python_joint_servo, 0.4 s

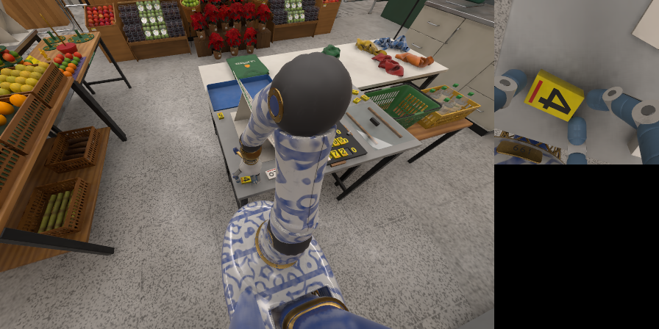R joints -1 11 2 142 -3 27 101, 340 8 20, 1 -2 -100, -9 -100 2, 47, tips 0 -56 146, 16 9 147, -16 10 147. Torso joints 509. Base. Camera 7 130 670, 52 -17 -84, -30 -95 0
arm.servo_j([-0.010, 0.191, 0.035, 2.479, -0.053, 0.466, 1.755])
arm.gripper.move(0.047)
arm.move_thumb(0.000, -0.056, 0.146)
arm.move_index(0.016, 0.009, 0.147)
arm.move_middle(-0.016, 0.010, 0.147)
torso.move(0.509)
base.move(0.000, 0.000, 0.000)

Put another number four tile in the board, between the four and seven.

arm.gripper.move(0.023)
arm.move_thumb(0.000, -0.048, 0.146)
arm.move_index(0.011, 0.006, 0.147)
arm.move_middle(-0.011, 0.007, 0.147)
